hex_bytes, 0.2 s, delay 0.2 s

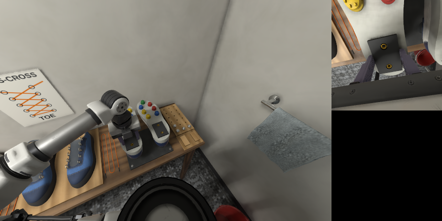R -160 475 280, 0 100 0, 90 0 43, 55. Base. Camera 641, 0 72 70, 100 0 0

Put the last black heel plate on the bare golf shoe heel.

8008008008008008005DB800800800
